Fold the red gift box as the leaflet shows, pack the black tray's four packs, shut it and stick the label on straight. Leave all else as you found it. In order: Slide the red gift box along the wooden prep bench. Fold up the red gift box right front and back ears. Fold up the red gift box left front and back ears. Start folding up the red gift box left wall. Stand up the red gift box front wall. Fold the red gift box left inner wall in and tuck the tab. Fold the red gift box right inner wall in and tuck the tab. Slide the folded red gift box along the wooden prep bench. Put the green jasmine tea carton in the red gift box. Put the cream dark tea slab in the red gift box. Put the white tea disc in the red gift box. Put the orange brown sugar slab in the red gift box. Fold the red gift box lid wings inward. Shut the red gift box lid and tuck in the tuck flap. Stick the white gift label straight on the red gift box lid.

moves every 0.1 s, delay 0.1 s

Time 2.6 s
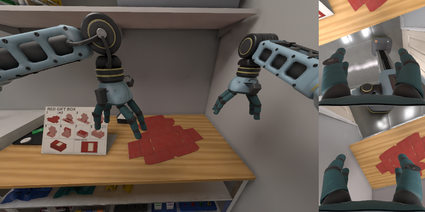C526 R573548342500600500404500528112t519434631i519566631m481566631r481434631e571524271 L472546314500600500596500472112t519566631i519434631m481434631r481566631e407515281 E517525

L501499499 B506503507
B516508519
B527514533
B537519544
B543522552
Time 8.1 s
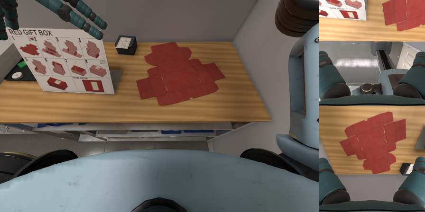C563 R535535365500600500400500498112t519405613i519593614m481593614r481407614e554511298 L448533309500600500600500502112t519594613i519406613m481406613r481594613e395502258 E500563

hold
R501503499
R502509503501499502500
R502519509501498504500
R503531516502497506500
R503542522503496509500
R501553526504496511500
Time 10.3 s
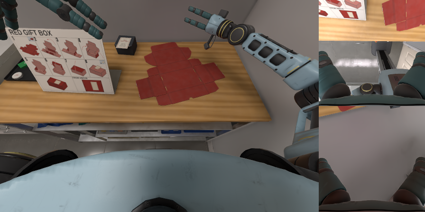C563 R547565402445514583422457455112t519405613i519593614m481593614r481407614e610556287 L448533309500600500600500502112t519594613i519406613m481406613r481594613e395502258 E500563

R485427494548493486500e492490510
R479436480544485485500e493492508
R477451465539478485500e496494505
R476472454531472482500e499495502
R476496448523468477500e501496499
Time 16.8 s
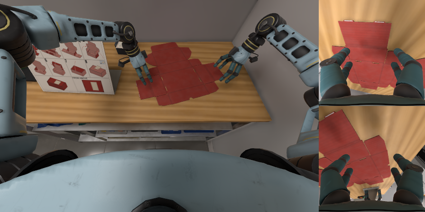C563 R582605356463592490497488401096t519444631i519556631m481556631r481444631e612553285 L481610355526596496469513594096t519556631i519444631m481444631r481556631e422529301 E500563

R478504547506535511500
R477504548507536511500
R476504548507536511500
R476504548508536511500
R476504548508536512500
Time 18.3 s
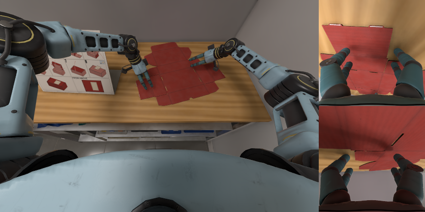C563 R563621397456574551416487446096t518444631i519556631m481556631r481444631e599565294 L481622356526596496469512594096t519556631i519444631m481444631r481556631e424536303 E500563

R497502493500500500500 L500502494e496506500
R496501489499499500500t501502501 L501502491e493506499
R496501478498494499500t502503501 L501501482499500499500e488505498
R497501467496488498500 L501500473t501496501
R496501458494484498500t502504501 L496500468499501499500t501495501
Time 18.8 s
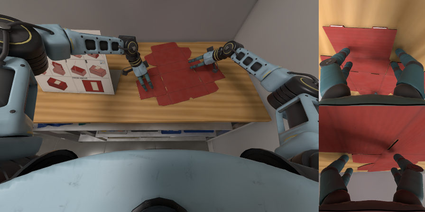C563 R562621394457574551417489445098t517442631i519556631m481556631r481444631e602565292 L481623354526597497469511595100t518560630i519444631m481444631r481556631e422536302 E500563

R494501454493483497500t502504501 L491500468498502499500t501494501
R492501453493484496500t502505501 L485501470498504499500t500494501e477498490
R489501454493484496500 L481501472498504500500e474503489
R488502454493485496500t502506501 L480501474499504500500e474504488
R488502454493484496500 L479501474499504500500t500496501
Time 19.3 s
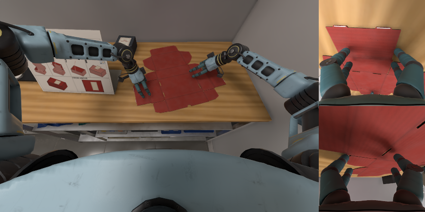C563 R560621376452580536431490429097t519442631i519556631m481556631r481444631e610563285 L478623342526596497473511596096t518556631i519444631m481444631r481556631e413533298 E500563

R488502454494484495500 L479501474498505500500e474505486
R489502454494484495500 L480501474498505500500t501498501e475508486
R489502455494485495500 L480501475498505500500e475509485
R489502455494485495500t501505502 L480501475499505500500t501498501e476509484
R488502455494485495500 L479501475499504500500e475511482
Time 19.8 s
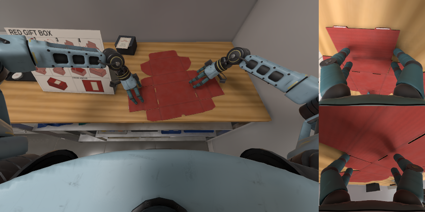C563 R556621360452585521445490417096t519443631i519556631m481556631r481444631e615561279 L471623333526596495479511597095t518555631i519444631m481444631r481556631e402535292 E500563

R489502455495484495500t500506502 L479501475498504500500t501498501
R489502454495484494500t500506501 L480501475498504500500
R489502455495484494500t500506501 L480501474498505500500e480508481
R489502455495485494500 L480501474499505500500e478511478
R489502455495485494500 L480501474499504500500
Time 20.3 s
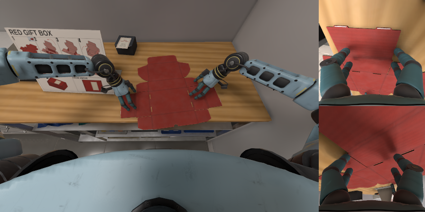C563 R552622340458591506465490407095t519445631i519556631m481556631r481444631e619559275 L462623323525596493486511598096t519556631i519444631m481444631r481556631e392538284 E500563

R489502455496485494500 L481501474498504500500
R489502455496484494500 L481501475498504500500
R489502455497484494500 L481501475498505500500e483510476
R489502457497484493500e501497500 L481501476498505500500e482512474
R487503463497485493500 L479502484499505500500
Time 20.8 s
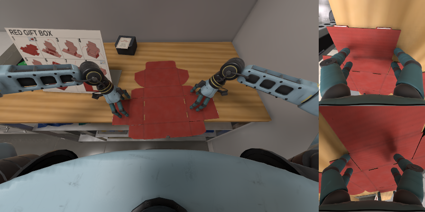C563 R548622322467594496485490402095t519444631i519556631m481556631r481444631e620558272 L454623313525596492492511599096t519556631i519444631m481444631r481556631e384541274 E500563

R486502472497486493500 L478502493499505500500
R489502483t499505501 L483502499
L490501501498502500500t500498500
hold
R498502497498498500500
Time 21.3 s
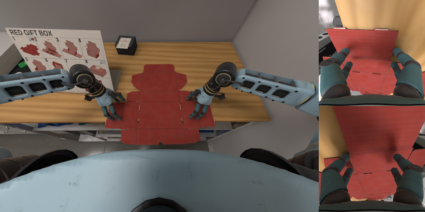C563 R544623313476597490499490401096t519443631i519556631m481556631r481444631e619558275 L448623310524596490498510599095t519555632i519444631m481444631r481556631e380544267 E500563

Lt501500500
Lt501501500
hold
hold
R503483502 L500483502
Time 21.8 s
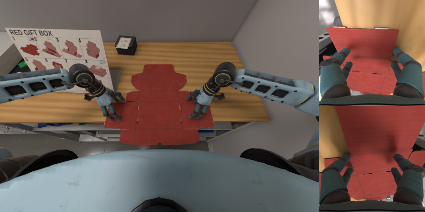C563 R544623312476597490501490401095t518444631i519556631m481556631r481444631e619558275 L447623310524596489499511599095t518555631i519444631m481444631r481556631e380544267 E500563

R506468505 L501467504t501501499
R506467506t500500499 L502467504
R504480502t500497499 L502480501t499501500
Rt500496499 L501492499
hold
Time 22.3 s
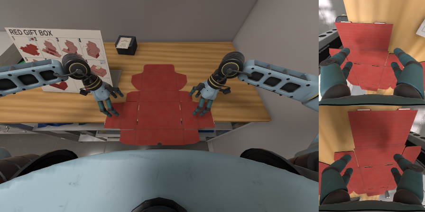C563 R546614313476596489501488401093t518447631i519556631m481556631r481444631e620555274 L448614311524596489498512599096t519556631i519444631m481444631r481556631e380542266 E500563

hold
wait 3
R501500499 L501500499
hold
hold
hold
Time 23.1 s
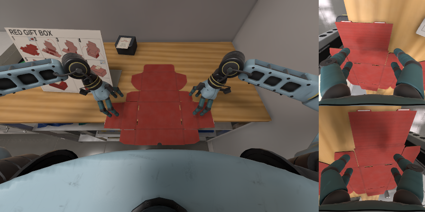C563 R546613314476596488501488401095t518444631i519556631m481556631r481444631e620555274 L448614311524596489499512599096t518556631i519444631m481444631r481556631e380542266 E500563

B499500500
B490500499
B476500499
B466500498
B466500498
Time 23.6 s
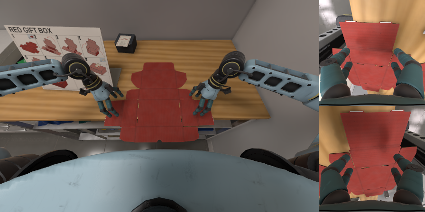C564 R546614312476596487501487401095t518444631i519556631m481556631r481444631e620555273 L448614309524596488499513599096t518556631i519444631m481444631r481556631e380542265 E500563

B475500498
hold
hold
hold
hold
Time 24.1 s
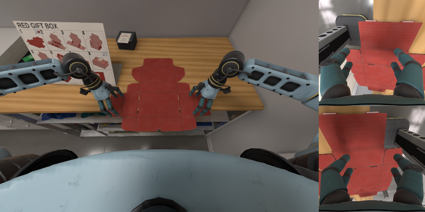C563 R546614314476596488501488401095t518444631i519556631m481556631r481444631e620555274 L448614311524596488499512599096t518556631i519444631m481444631r481556631e380542266 E500563

hold
hold
hold
hold
R501502501504501507500t500497500i500504500m500504500r500496500 L518503503501500503500
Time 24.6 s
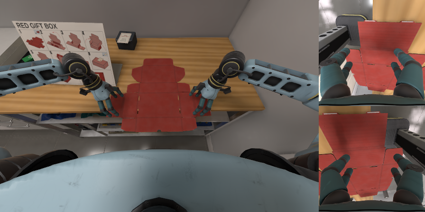C563 R546613314476596488501488401095t518444631i519556631m481556631r481444631e620555274 L448614311524596489498512599096t518556631i519444631m481444631r481556631e380542267 E500563

R502502500508501513500t500485497i500516497m500516497r500485497 L535505505503500505500
R504503500511502519500t500473489i500527489m500527489r500473489 L549507506504500507500
R506503501512502520500t500467483i500534482m500534482r500466482 L554508507504500508500
R505503502512502521500t500476485 L555508508504500508500e547491552
R504504502512502521500 L554509508504500508500e553491549
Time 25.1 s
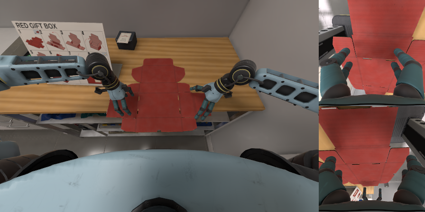C563 R546615314457590499501500400112t518413619i519585620m481585620r481415620e625554264 L463616314516598492498509600096t518556631i519444631m481444631r481556631e389540280 E500563

R503504502512502521500 L554509508505500508500
R503504501512502521500 L554509507505500508500
R504504501512502521500 L555508507505501508500
R504505502511503520500 L552510507504501507500
R503512502508503514500 L537515505503500505500
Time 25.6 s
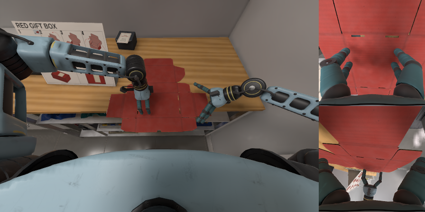C563 R547616315432572514496516401112t518406613i519594613m481594613r481406613e628552251 L485620318503600497497503600096t518556631i519444631m481444631r481556631e412537299 E500563

R501520501 L519521502
R498526500 L506519500
R495527499501500500500 L500514500
R486520499
R478508500
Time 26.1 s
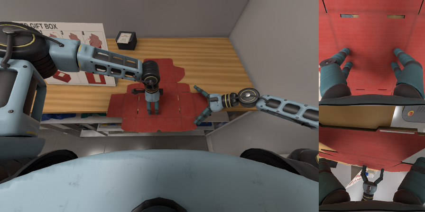C563 R547625317426564519492521402112t518406613i519594613m481594613r481406613e628554252 L493625320500600500497500600097t518556631i519444631m481444631r481556631e424540305 E500563

R478490500
R482473500
R478463502497499499500 Lr500500501
R468461504495499499500i500498501 L498510499i500501501m500501501
R456470507491497498500
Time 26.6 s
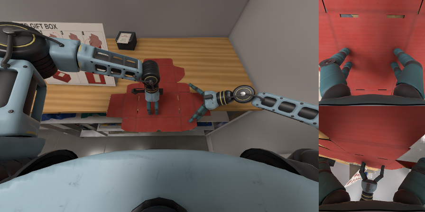C563 R538618317426565517494519402112t518406613i519597611m481594613r481406613e627555255 L492625320500600500497500600097t519556631i519443631m481443631r481556631e424540305 E500563

R452481510489496497500i500497502e483511548 L498509499500501500500
R460494511488495497500 L499508499501501500500
R477501511489495497500 L499506499504500500500
R507499509489494498500 L499503497509500500500
R535495508491493500500i500503497 L499501496514500500500r500501500
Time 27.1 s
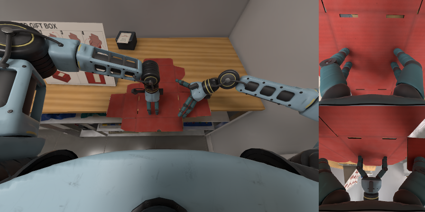C563 R524613320428570501502504400112t518406613i519591615m481594613r481406613e622559270 L493625319500600501497499600097t518556631i519443631m481443631r481555632e424540304 E500563

R556502507493492502500 L499499495517501501500t501500500i500502501m500502501e504486499
R564514508495492504500i500505495 L499499495517501501500i500502501m500502501e505485499
R552528508499494503500i500504497 L499500496515500500500i500502501m500502501
R534534508502496502500 L498501497511500500500
R514529505 L498502499507500500500
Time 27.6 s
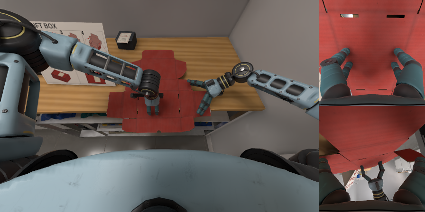C563 R544617323427567489512496401112t518406613i519594614m481594613r481406613e623558267 L493623318500598521497479598096t519556631i519444631m481444631r481556631e425534303 E500563

R500519503502499500500
R487509501 Lt499500500r500500499
R479502499
R481494498
R487489496501501499500 L498504500501500500500i500502500m500501500
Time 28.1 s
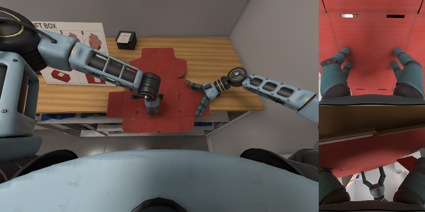C563 R542623324426567489513498401112t518406613i519595613m481594613r481405612e621561269 L493623318500597524497476597096t519556631i519444631m481444631r481556631e425533303 E500563

R490489493503503499500 L498506501497500500500
R487491489505505498500 L499509503493500500500
R482492488505506497500 L498511504488500500500
R477491488503506496500 L499513504485500500500r500500501
R471486493500504497500 L498513504485500500500
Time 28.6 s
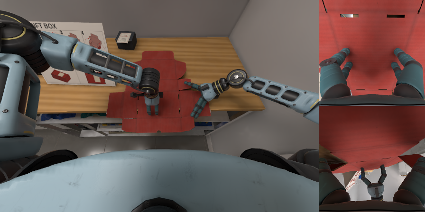C563 R538620322428569498506503400112t519406613i519595613m481594613r481405613e623559266 L493624318500599514497486599096t518557631i519444631m481444631r481556630e424535304 E500563

R465482497497503498500e492499518 L498513503488500500500
R458483499e488501525 L498512502493500500500
R454490499498500500500i500499500e484503530 Lr500499500
R453502499
R456514500 Li500501501
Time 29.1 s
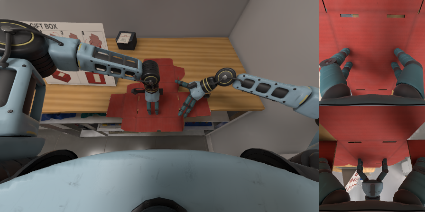C563 R522615321429571498503500400112t519406613i519594613m481594613r481405613e620560274 L493625320500600500497500600096t518556631i519444631m481444631r481556631e424539305 E500563

R464523500
R473527500
R484521499i500503497
Rt500499499i500504496
Ri500505496 Li500502501
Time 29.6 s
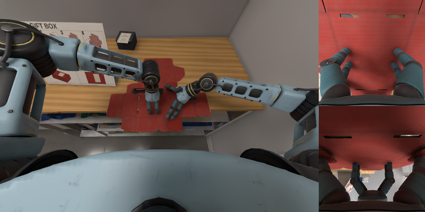C563 R511623320429571498503500400112t519406613i519591615m481594613r481405613e612565283 L493625320500600500497500600096t518556631i519444631m481443631r481556631e425539305 E500563

R498502500i500505495 Lr500500501
Ri500504496 Lm500502501
hold
hold
R501496500
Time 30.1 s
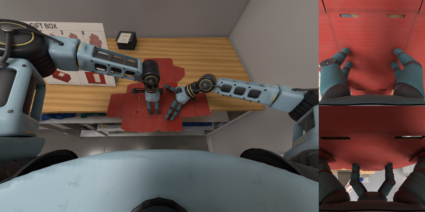C563 R510624320429571498503500400112t519405612i519595612m481594613r481405613e612565283 L493625320500600500497500600096t518556631i519444631m481444631r481556631e425539305 E500563

R503489500
R508482500i500502498
R513479501
R519479501
R523482501
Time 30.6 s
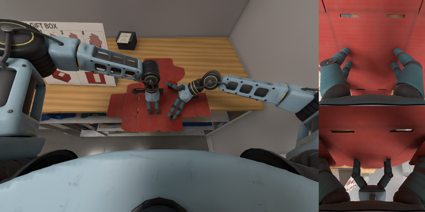C563 R512619320429571498503500400112t519405613i519595612m481594613r481405613e614563281 L493625320500600500497500600096t518556631i519444631m481444631r481556631e425539305 E500563

R526487501i500500499 Lt501500501
R527492501i500499501
R526497500 L498508500i500502501m500502501
R525501501 L498505500
R520503501 L498504500i500502501
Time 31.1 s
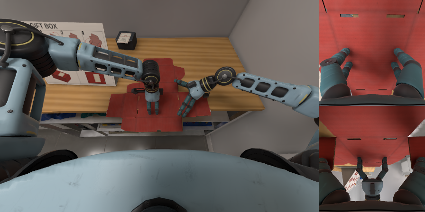C563 R524613321429571498503500400112t519406613i519594613m481594613r481405613e619560274 L493625320500600500497500600096t519556632i519444631m481444631r481556631e425539305 E500563

Lt500498500i500505501m500505501r500496501
Lt500494501i500511502m500511502r500490502
L498504499t500489501i500518502m500518502r500482502
R500500499 Li500519501m500519501
L498504499t500492501i500515501m500514501r500485501
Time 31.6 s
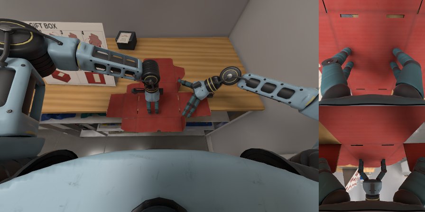C563 R528614321429571498503500400112t519406613i519595612m481594613r481405613e621559270 L493625319500600500497500600087t519552632i519448632m481449632r481552632e424539304 E500563

R500496499500500497500t500508506i500492506m500492505r500508506 L496501499t500498500i500507500m500506500r500492500
R501481499500500488500t500513509i500486509m500487508r500514509 L490487499501500498500t500513498i500488499m500488499r500509499
R500467499500500477500t500513508m500488507 L480474498502500494500t500533490i500464490m500464490r500533490
R492466499500500469500t500512508i500488508m500488507r500511507 L464472496505500484500t500542482i500453481m500456483r500545482
R481475499501500465500t500511507i500488508m500488508r500511507e468480552 L452480493507500476500i500463481m500462481r500537481
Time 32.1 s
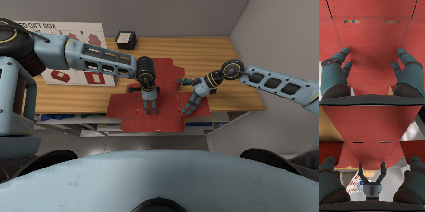C563 R529608320441580497503499400112t519419621i519583621m481583621r481418621e620556271 L489620318504600501497499600112t519571628i519435629m481435629r481566629e419537302 E500563

R469488499501500464500t500513508i500489507m500489507r500510506e452479564 L444491491509500469500t500516488
R461500500501501464500t500513506i500486507m500488507r500514507e436480568 L443497491509500467500t500506495
R458512500502501466500t500512504i500487505m500488505r500513505e423486564 L444500490510500466500
R460523499502500470500t500504501i500489503m500489503r500511503 L445501490510499466500i500496497m500499499
R470536498502500480500t500504501i500499501m500497502r500501501 L444502490510499465500
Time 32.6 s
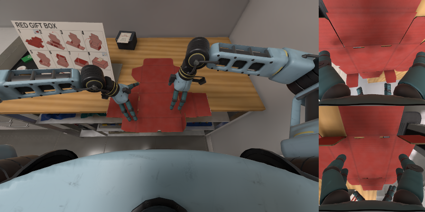C563 R519606320482598498502498400112t519436631i519567630m481568630r481433630e601549296 L470616316542590512496489599112t519594613i519409616m481406613r481593614e384543273 E500563

R482545498501500489500t500511501i500489504m500487504r500511504 L448504492510499468500
R493547498t500503500i500498500m500497500r500503500 L463512496508498478500
R499543499t500505501i500487502m500488502r500514502 L482520499
R501531499t500496499i500503498m500504498r500498499 L495526500
R501519499i500503498m500504498r500497499 L503527500
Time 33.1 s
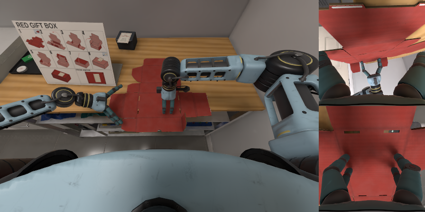C563 R511624320501600499502499400095t519444632i519555633m481555633r481445632e585554305 L453620314573564523488480597112t519595613i519405613m481405613r481593614e375551244 E500563

R501512499t500496499r500494499 L514519500501500500500
Rt500497499i500505498m500506498r500494498 L522507501
Rt500497499r500493498 L522489501
Ri500506499m500507498r500492498 L518473501499500501500
Ri500506499m500507499 L523462503497501501500
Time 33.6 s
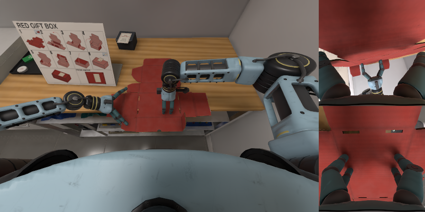C563 R511625321500600500502500400101t519440631i519557631m481557631r481445632e585555305 L458624314573564523488479597112t519595613i519403611m481405613r481593614e375552251 E500563

Rt500498500i500506499m500507499r500490498 L533461505494501501500i500503503
Ri500506499m500507499r500489498 L545471509491502502500i500504504
R501510498500500500500t500500501i500507498m500508498r500489498 L549484511489504503500i500505505
R501508498502500500500t500501500m500509498r500490498 L539495512488504503500i500505505
R501506497505500500500i500507498 L521501510489505502500i500505505
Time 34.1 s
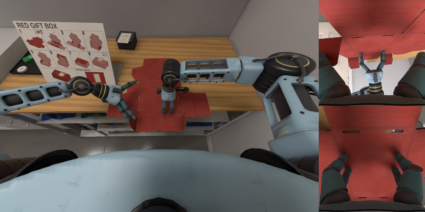C563 R511625321500600500502500400103t519439631i519559631m481558631r481440631e584555305 L473612317572568511494490599112t519595613i519403611m481405613r481593614e378549262 E500563

R501503495510500500500m500508498 L490498508490506501500i500505504
R501501493515500500500r500497499 L462495506491507499500i500505504
R501499491517500499500r500504501 L442502505493508497500
R501500492517500499500r500506501 L437515505496508496500
R501501493514500500500t500499500i500505499 L449528506499506497500i500498498e497507493
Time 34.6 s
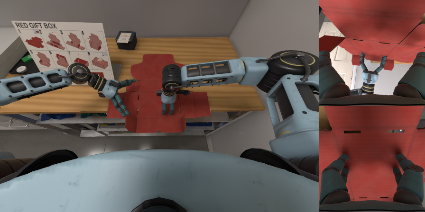C563 R511624320499599514502514401104t519440631i519561631m481560631r481435630e586554304 L463613319572569495503504600112t519595613i519409616m481405613r481593614e380549266 E500563

R501502496510500500500t500499500r500504501 L468534506502504498500i500496497
R501503497506500500500i500503500r500504501 L487529505503502500500
Rr500504501 L502519503503501500500
Rr500504501 L514508501
Ri500502499m500505498r500504501 L520501499
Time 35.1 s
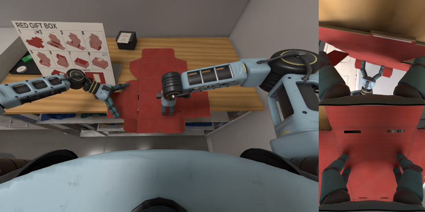C563 R511623319499597524502524403106t519440631i519562631m481561631r481439631e586553304 L454624322574567493508502600112t519595613i519405613m481405613r481593614e380552265 E500563

Ri500501499 L518493498
R501505498501500500500 L513488496501499501500r500502498
R501507500497500500500m500504499 L511489492503497502500
R501509501492500500500i500499500r500503501 L513491489505495503500t499499501r500502499
R501512503487499500500t500498499 L518492488504494503500
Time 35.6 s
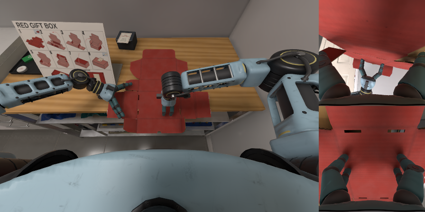C563 R511623319500598522502522402106t519440631i519563630m481562630r481440631e586553304 L460621321573568497505499600112t519596611i519405613m481405613r481593614e380552266 E500563

R501513503485500500500m500502500 L523491489502494503500t499497502
R501513503486500500500i500498501 L530485494499496503500t499497502
R501513501488500500500i500497501 L535482498497497502500t499499501
R501511500t499498500m500501501 L542484501497499501500e514490530
Ri500496502m500500501 L547491500t499503498e519491534
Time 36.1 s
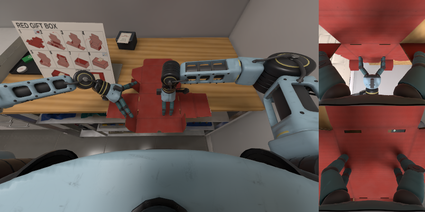C563 R511625320500600500502500400106t519440631i519563630m481562630r481440631e585555304 L470616319570571502498499600112t519592615i519405613m481405613r481595613e380549267 E500563

Rt499498500i500496502 L547503501t499502498e522495537
L543514501t499502498e524499535
Ri500496501m500500501 L535523501
Rm500499500 L526527500i500501500
Ri500495501 L515521500
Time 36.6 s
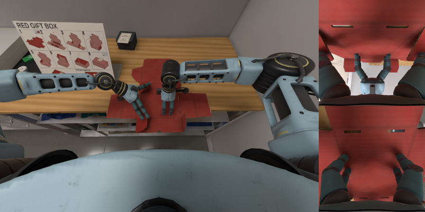C563 R511625320500600500502500400105t519440631i519562631m481562631r481440631e584556305 L487620319570571501498500600112t518595612i519405612m481405613r481595613e389548282 E500563

Rr500503502
hold
Ri500495502m500499501 Lt500499501
Ri500495502m500499501 Li500497497
Rm500498501r500504501 Lt500498501
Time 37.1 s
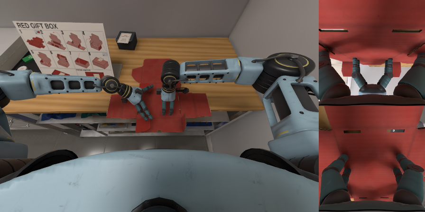C563 R511625321500600501502501400105t518440631i519561631m481561631r481439631e584556305 L490624319570571501498500600112t518596612i519408615m481405613r481595613e392550285 E500563

Ri500494502 L499496501t500498502i500496497
L497489500i500496496
Rt500499500 L492483500t501501499
Rm500497501 L486479500
Ri500493502 L481480500i500500499
